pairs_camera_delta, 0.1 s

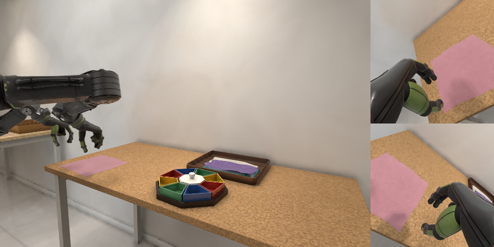R -421 107 988, 0 97 25, 52 -21 83, 43, tips 14 18 125, 24 76 126, 6 75 126, -10 40 66, -21 39 60. L -609 93 1103, 9 98 20, -54 21 -82, 43, tips 15 -18 125, 24 -76 125, 6 -76 125, -10 -40 66, -22 -40 59. Base. Camera 386, 1 -99 -14

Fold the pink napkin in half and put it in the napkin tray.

R: position x=-2 y=+6 z=+2 grip=+1 thumb thumb_x=+0 thumb_y=+0 thumb_z=+0 index index_x=+0 index_y=+0 index_z=+0 middle middle_x=+0 middle_y=+0 middle_z=+0 ring ring_x=+0 ring_y=+0 ring_z=-1 little little_x=+0 little_y=+0 little_z=+0 | L: position x=-2 y=+6 z=+2 grip=+1 thumb thumb_x=+0 thumb_y=+0 thumb_z=+0 index index_x=+0 index_y=+0 index_z=+0 middle middle_x=+0 middle_y=+0 middle_z=+0 ring ring_x=+0 ring_y=+0 ring_z=-1 little little_x=+1 little_y=+0 little_z=+0 | base forward=+0 left=+0 turn_left=+0.0
